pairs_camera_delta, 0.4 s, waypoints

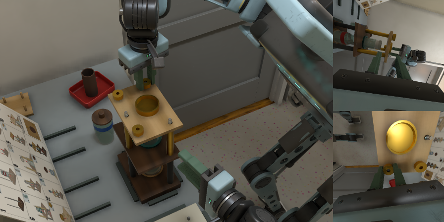R -52 -72 1088, 1 66 75, -79 46 -40, 24. L 39 110 956, -64 -58 51, 0 -66 -75, 36. Camera 1066, -1 -66 -75

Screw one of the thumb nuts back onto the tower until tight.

R: position x=+0 y=+1 z=-1 rotation rx=+0.0 ry=+36.2 rz=+41.2 grip=-8 | L: position x=+0 y=+0 z=+0
